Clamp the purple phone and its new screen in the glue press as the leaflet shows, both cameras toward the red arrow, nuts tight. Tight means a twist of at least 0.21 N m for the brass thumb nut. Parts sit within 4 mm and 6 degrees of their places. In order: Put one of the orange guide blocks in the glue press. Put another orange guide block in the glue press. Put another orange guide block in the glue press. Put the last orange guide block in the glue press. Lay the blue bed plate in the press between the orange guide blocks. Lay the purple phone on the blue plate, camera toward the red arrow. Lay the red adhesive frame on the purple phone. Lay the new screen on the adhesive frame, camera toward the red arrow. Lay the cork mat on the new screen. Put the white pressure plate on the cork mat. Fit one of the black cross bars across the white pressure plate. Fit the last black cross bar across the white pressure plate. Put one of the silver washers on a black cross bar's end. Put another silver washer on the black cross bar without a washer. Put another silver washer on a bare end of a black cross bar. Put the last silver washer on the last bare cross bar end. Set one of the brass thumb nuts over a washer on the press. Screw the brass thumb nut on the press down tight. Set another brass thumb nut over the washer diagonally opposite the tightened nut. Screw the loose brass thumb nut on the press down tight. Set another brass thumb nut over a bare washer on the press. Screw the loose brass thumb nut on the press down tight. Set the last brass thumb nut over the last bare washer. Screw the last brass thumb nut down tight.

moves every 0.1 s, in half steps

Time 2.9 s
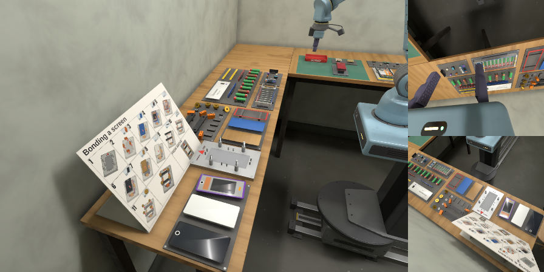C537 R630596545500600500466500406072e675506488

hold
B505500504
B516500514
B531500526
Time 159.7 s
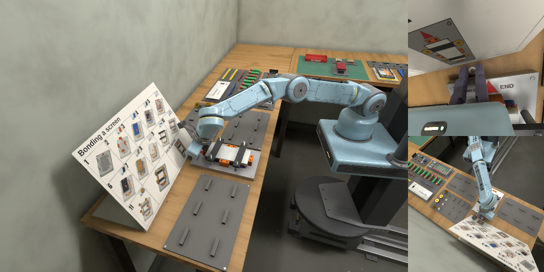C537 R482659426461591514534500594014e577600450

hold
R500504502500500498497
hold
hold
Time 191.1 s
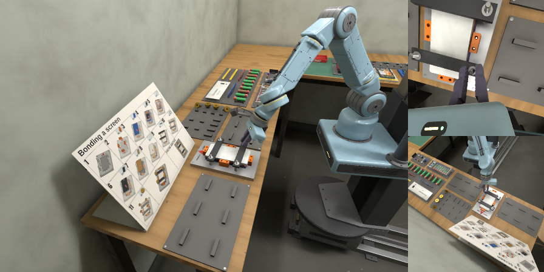C537 R531645428454589496491500600014e609549466

hold
hold
R500498500500500500510
R500498500500500500508
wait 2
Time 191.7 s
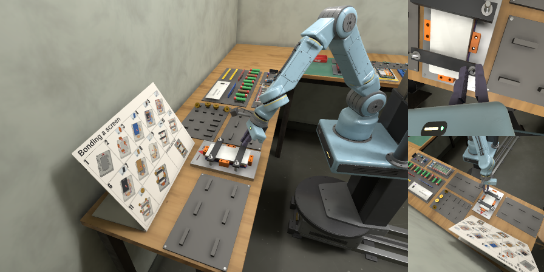C537 R531645428454589496491500600014e609549466

hold
hold
hold
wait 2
R500500502
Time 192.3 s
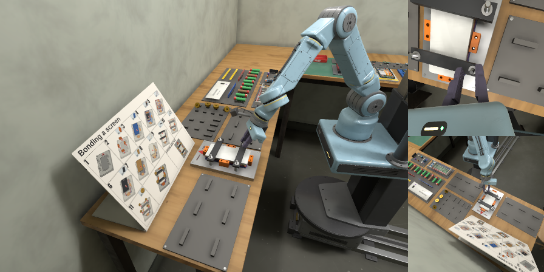C537 R531645428454589496491500600022e609549466

R500484502
R500458502
R497446514500504502517
R488452538500510500500
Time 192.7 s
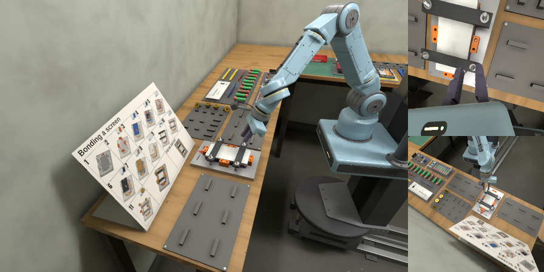C537 R531638429453588496492500600025e612546469

R480466563500516500500
R473486584500522500500
R471498594500526500500
R470502598500526500500
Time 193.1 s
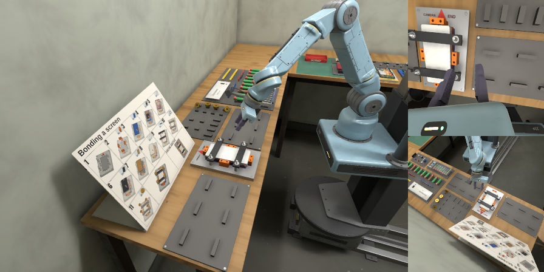C537 R526634446453588503508500600039e613545475

R470502598500526500500
R469504600500526500500
R470506598500526500500
R472508596500526500500
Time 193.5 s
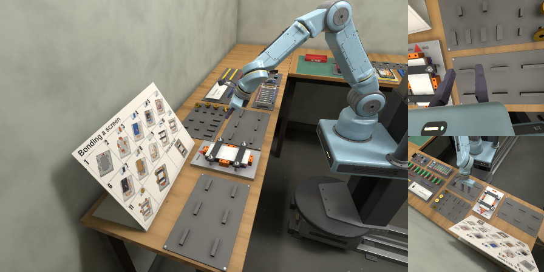C537 R519634468455588512528501596039e610547481

R472510596500526500500
R470512598502526500500
R471514594502524500500
R473518594500524500500
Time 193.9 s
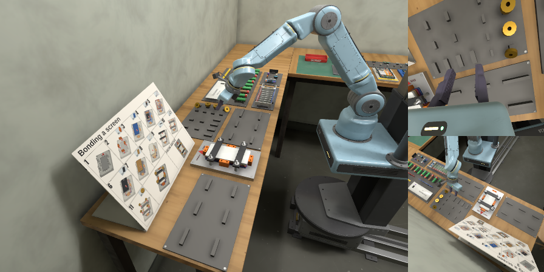C537 R513637490458588521546500589039e605551487

R472520596500526500500
R470520596500526500500
R472522590500524500500
R475526583502522500500
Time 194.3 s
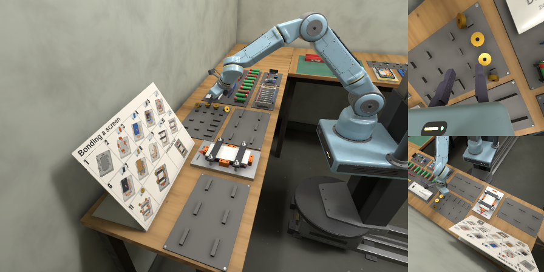C537 R507642511464589529562500578039e598558494

R483524560502516500500
R492516525
R499506504
hold
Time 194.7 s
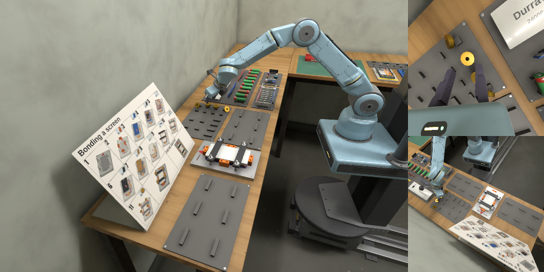C537 R504646519466588532568500574039e595562497

hold
hold
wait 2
R492516506500500502496
R485530511
